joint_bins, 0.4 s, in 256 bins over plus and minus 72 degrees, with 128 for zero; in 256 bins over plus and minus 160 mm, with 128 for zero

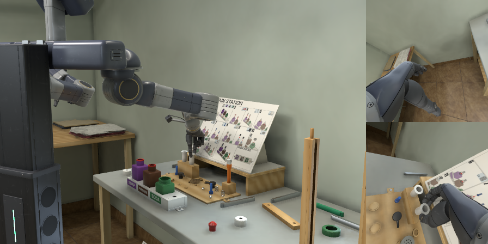R joints 33 75 -95 62 65 -43 23, 665 -170 119, 0 0 -100, 96 26 0, 26, tips 15 24 125, 24 65 126, 7 65 126, -10 40 66, -22 39 60. L joints 3 81 61 78 -37 -102 -63, 543 458 329, 0 0 -100, -100 0 0, 96, tips 15 12 123, 21 -106 124, 4 -106 125, -13 -107 122, -28 -104 102. Torso joints 640. Base. Camera -936 -930 564, 88 44 -17, 45 -89 0

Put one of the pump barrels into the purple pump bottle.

130 134 133 133 131 120 128 25 129 136 126 128 124 128 128 124 127 128 128 125 128 128 125 128 128 128 128 128 128 128 255 128 128 128 128 128 128 128 128 128 128 128 128 128 128 128 128 128 128 128
